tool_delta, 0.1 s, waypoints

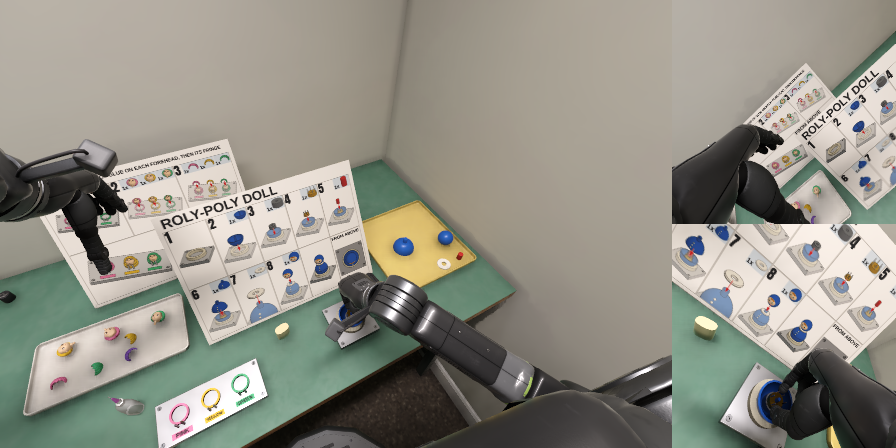R 36 621 308, 0 100 0, -46 0 89, 9, tips 15 30 124, 15 63 125, 6 44 66, -10 42 59, -21 41 54. L -327 332 285, 0 100 0, 32 0 -95, 96, tips 15 12 123, 21 -106 124, 4 -106 125, -13 -107 122, -28 -104 102. Base. Camera 674, 0 74 68, 100 0 0

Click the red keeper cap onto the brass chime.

R501500499500500501503t500499500i499501500m500500506r500498505l500500502 L500500500 B500500500
